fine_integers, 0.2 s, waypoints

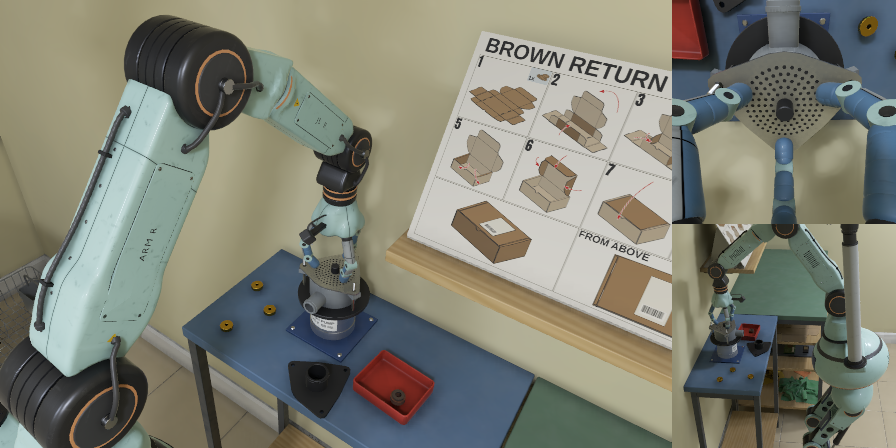R 477 -9 175, -2 0 -100, 50 87 -1, 60, tips 0 -38 147, 33 19 147, -33 19 146. Base. Camera -158 -442 834, 66 46 -59, 59 -81 4
47742,-872,17469,-8066,-30193,34,5970,0,-3780,14657,3290,1913,14690,-3258,1894,14643,0,0,0

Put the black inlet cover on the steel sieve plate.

46986,-1257,18869,-8461,-30085,31,6035,0,-3812,14700,3323,1931,14696,-3343,1897,14648,12,1,1
